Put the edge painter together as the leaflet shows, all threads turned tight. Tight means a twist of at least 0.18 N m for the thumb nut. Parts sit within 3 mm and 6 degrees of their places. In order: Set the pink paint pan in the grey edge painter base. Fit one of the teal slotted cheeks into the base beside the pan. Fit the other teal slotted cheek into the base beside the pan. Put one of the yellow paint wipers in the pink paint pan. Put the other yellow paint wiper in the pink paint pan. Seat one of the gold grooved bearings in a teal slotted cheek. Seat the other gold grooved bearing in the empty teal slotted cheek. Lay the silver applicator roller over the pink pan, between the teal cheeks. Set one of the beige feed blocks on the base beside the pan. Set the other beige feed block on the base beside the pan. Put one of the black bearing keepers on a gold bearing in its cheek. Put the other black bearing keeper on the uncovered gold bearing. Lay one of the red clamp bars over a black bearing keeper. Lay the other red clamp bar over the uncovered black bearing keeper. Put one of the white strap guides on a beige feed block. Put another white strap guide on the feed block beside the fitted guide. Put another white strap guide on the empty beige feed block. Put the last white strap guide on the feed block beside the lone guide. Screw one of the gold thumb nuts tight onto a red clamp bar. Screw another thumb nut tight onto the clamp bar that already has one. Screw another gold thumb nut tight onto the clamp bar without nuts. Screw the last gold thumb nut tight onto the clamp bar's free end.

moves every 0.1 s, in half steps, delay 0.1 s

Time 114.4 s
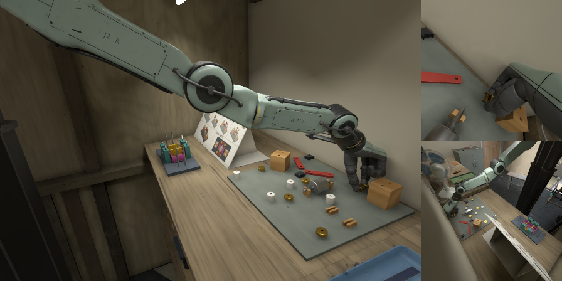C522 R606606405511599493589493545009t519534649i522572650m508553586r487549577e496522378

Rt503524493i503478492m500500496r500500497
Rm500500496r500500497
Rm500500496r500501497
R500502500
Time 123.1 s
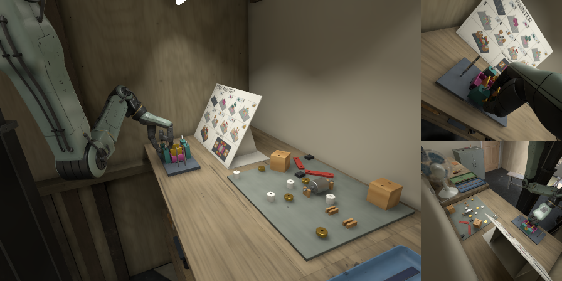C522 R445596476509599487594496535014t520531649i521575651m509554576r487552568e412564386

R500496500t500491500i499512500m499500507r500497508
R500484500t500491500i499510500m499500507r500499506
R503470499t500492500i500508500m500499506r500500504
R511454493t500496500
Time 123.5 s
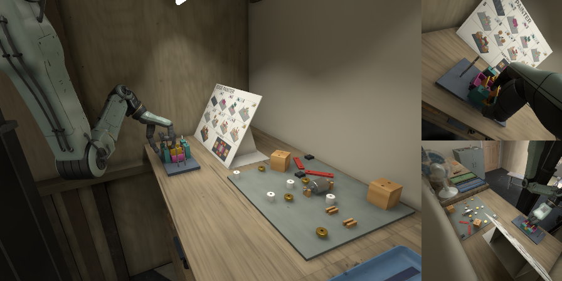C522 R445595476509599487594496535033t519520648i520590650m508553584r487548577e412564386

R526444485t500499500m500500503
R554448469500500500500t500501500r500500501
R582460455502500501500m500500501
R595476447501500503500
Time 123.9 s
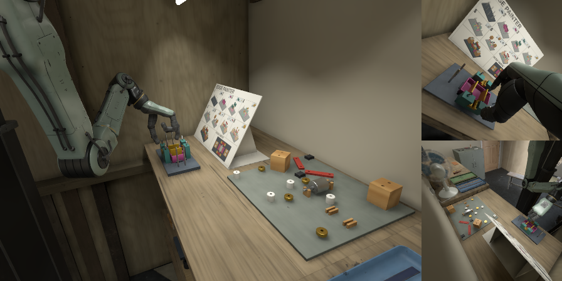C522 R454583471509599488594496535038t519516648i520595650m508553589r487548579e415564385

R599488446501498503500
R600496444504498501500
R600500444
R602502445503500499500
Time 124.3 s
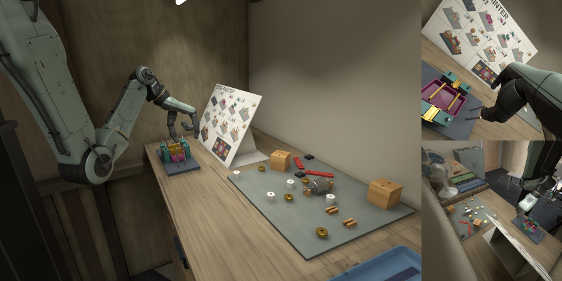C522 R476580459506599490593498536038t519517648i520595650m508552590r487548580e418565379

R603504443504500499500
R603504443
R602502445502500501500
R601502447504500501500
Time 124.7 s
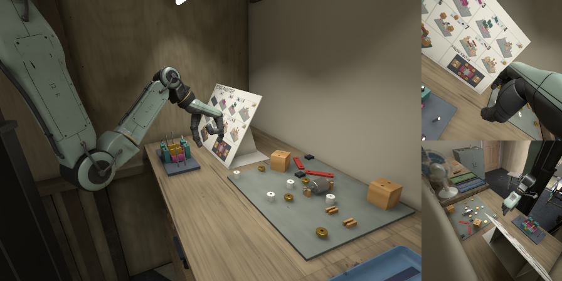C522 R498581446505600492593498536038t519517648i520595650m508552590r487548580e423565377

R602504445
R603502443503500499500
R602502445503500499500
R602502445504500501500
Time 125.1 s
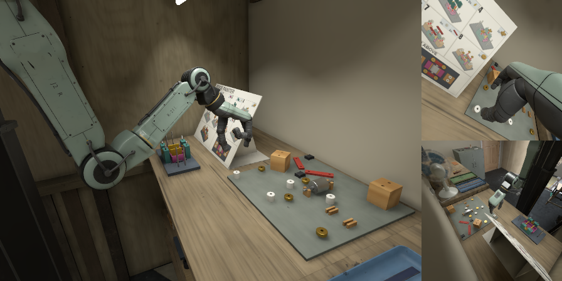C522 R521581434503600495593499537038t519517648i520595650m508552590r487548580e432564378

R602504445
R602504445502500501500
R602504445502500501500
R602504445504500499500
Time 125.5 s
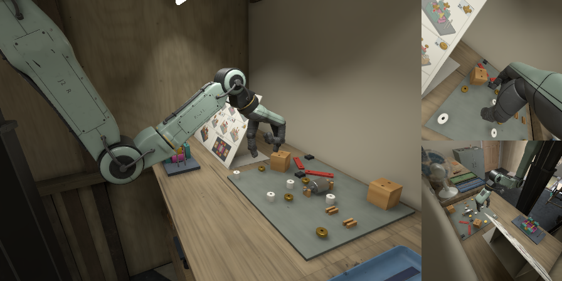C522 R543582421501600497593500537038t519517648i520595650m508552590r487548580e446560378

R602508445504498499500
R597516447
R591522452502500501500
R571532462
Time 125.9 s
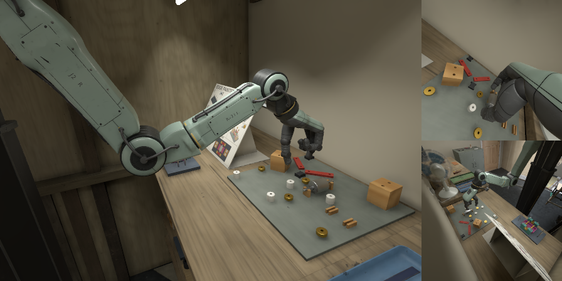C522 R563584411500600499592500538038t519517648i520595650m508552590r487548580e458555376

R548540476
R522536490
R506524500
R499514502501500498500
